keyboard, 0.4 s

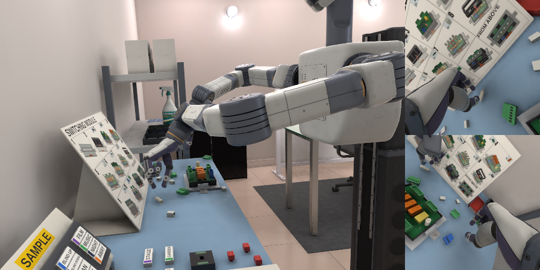R -92 253 1154, 0 100 0, -93 0 -36, 9, tips 15 30 124, 15 64 125, 6 44 74, -10 40 66, -21 39 60. L -148 299 867, 3 96 -28, 100 -2 2, 6, tips 15 -33 124, 15 -64 125, 6 -44 74, -10 -40 65, -21 -39 59. Base. Camera 351, -1 18 98, 100 6 0

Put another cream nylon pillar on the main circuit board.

R> x1 L> a6 f5 s3 k4 q23 z5
